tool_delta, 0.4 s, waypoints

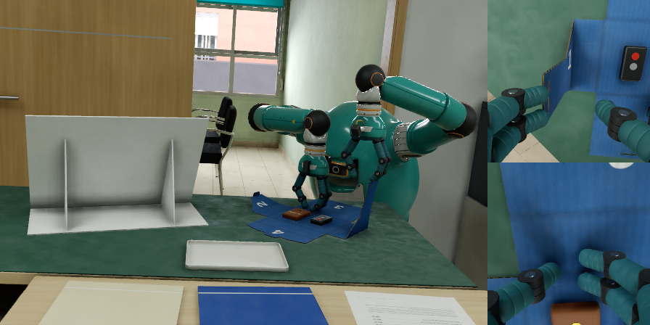R 214 430 1449, 0 100 -1, 79 -1 -61, 15, tips 0 -16 143, 12 17 145, -12 15 145. L 322 296 1300, 5 100 -4, -79 6 61, 40, tips 0 32 145, 12 -25 145, -12 -25 145. Base. Camera 447, 1 21 98, 100 -6 0

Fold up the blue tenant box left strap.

R500498511501501500508t500496502i500503502m500504502 L502503503499499500502t500501500i500496501m500497501 B500500500
